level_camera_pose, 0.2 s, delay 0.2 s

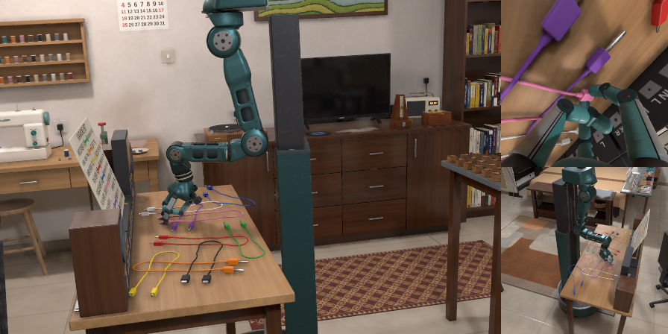R -313 616 1860, -46 88 -11, -86 -48 -20, 26, tips 0 30 107, 14 8 150, -15 8 150. Base. Camera 628, -1 23 97, 100 5 0
R422654715454588489414452480026t500500500i500500500m500500500 B500500500

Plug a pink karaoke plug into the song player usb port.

R422654715454588489414452480010t500500499i482490489m518490489
